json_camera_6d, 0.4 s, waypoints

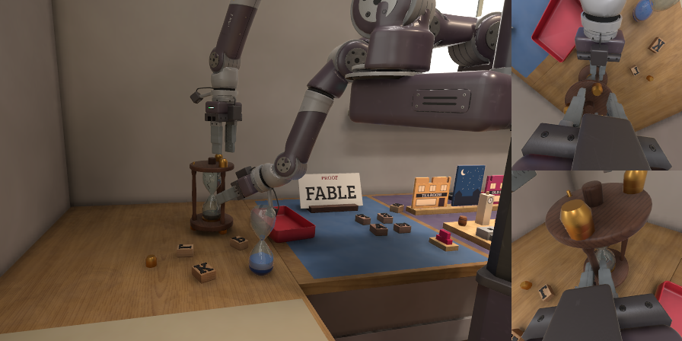R -90 75 892, -78 38 50, 47 -16 87, 12. L -86 -59 865, -3 98 21, -58 15 -80, 42. Base. Camera 365, 3 -98 -21
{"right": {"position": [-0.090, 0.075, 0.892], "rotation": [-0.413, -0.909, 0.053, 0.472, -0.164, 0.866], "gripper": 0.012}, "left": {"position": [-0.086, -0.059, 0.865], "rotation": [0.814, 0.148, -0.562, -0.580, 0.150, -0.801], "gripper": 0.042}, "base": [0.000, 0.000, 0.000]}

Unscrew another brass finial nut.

{"right": {"position": [-0.090, 0.076, 0.892], "rotation": [-0.415, -0.908, 0.054, 0.470, -0.163, 0.868], "gripper": 0.000}, "left": {"position": [-0.088, -0.024, 0.872], "rotation": [0.814, 0.147, -0.561, -0.579, 0.150, -0.801], "gripper": 0.042}, "base": [0.000, 0.000, 0.000]}
